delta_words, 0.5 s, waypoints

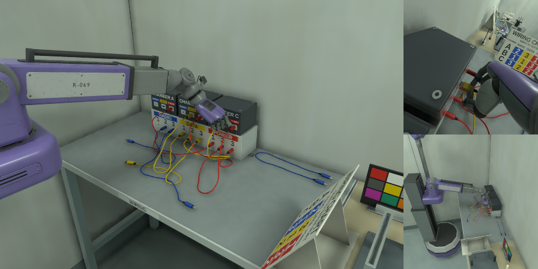R 56 537 1083, 15 95 27, 80 4 -60, 0, tips 17 35 104, 19 60 103, 7 32 70, -8 29 64, -17 31 57. Base. Camera 1423, -1 46 89, 100 2 0

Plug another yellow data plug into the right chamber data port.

R right 7 away 11 tipaway 7 tipright 2 open 1t502517490i503486491m500500500r500500499l501501501 B500500500
